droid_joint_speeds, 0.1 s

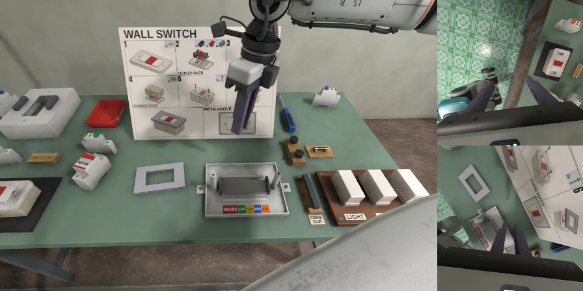R joints 111 53 -107 102 -72 82 16, 457 -236 115, -1 14 -99, 50 -85 -12, 20. L joints 102 73 -78 124 -73 107 -36, 339 310 178, 0 0 -100, 100 0 0, 90. Torso joints 339. Base. Head -25 48. Camera 141 -33 457, 61 -28 -74, -42 -91 0

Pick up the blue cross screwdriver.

[-0.05, 0.54, 0.02, -0.36, 0.02, 0.10, -0.11, 0.84, 0.00, 0.00, 0.00, 0.00, 0.00, 0.00, 0.00, 0.30, 0.000, 0.000, 0.000, 0.00, 0.00, 0.00]
